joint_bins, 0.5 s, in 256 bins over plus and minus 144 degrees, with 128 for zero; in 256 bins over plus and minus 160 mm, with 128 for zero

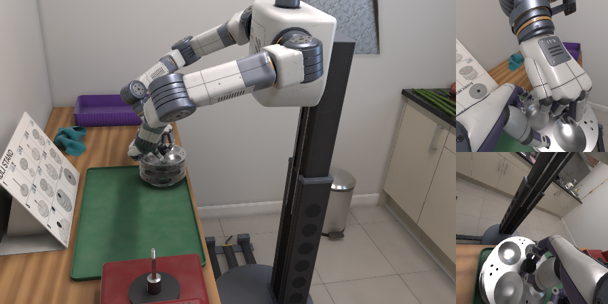R joints 53 40 -80 90 99 -83 -103, 402 -157 139, 1 0 -100, -83 55 -1, 26, tips 16 26 124, 24 67 125, 5 65 125, -10 40 61, -21 40 55. L joints 78 9 -130 82 53 0 73, 443 -121 122, -38 -38 -85, -70 72 -1, 60, tips 20 5 124, 17 -97 126, 6 -44 71, -9 -41 63, -22 -39 57. Torso joints 878. Base. Camera 466 1201 862, -20 -86 -48, -98 19 6

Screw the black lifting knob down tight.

126 132 129 131 129 136 137 26 128 128 128 128 128 128 128 128 128 128 129 125 127 129 126 128 128 128 128 128 128 128 156 128 130 128 128 128 128 128 128 128 128 129 130 128 128 129 128 128 128 128
